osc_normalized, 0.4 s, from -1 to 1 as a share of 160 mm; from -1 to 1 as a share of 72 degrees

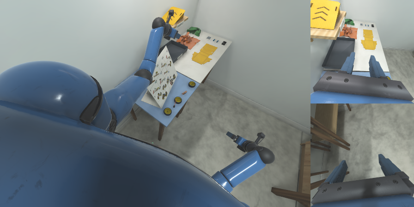R 511 -361 816, 54 13 -83, 2 -99 -14, 94. L 863 326 1157, 83 -19 -52, -24 -97 -4, 44. Base. Camera 88 35 1556, 43 26 -86, 52 -86 0

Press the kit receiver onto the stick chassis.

[0.000, 0.000, 0.000, 0.000, 0.000, 0.000, -1.00, 0.051, -0.537, -0.010, 0.005, -0.006, -0.024, 0.07, 0.000, 0.000, 0.000]
